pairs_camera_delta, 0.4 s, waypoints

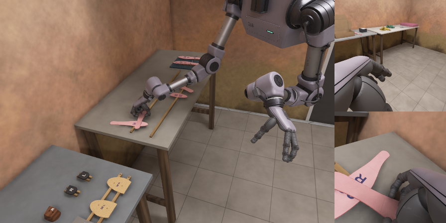R -147 31 1384, 13 86 50, -96 -2 29, 21, tips 15 21 108, 23 70 109, 5 44 74, -11 40 65, -27 38 59. L 332 120 768, -39 91 16, -60 -38 71, 96, tips 15 12 123, 26 -105 124, 5 -106 125, -16 -106 122, -40 -102 103. Base. Camera 1628, -9 -81 -58

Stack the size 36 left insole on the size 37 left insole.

R: position x=+0 y=-3 z=-1 grip=-18 thumb thumb_x=+0 thumb_y=+4 thumb_z=+0 index index_x=+0 index_y=-5 index_z=-1 middle middle_x=+0 middle_y=+0 middle_z=-5 ring ring_x=+0 ring_y=+0 ring_z=-5 little little_x=+0 little_y=+0 little_z=-3 | L: position x=+0 y=+0 z=+0 | base forward=+0 left=+0 turn_left=+0.0
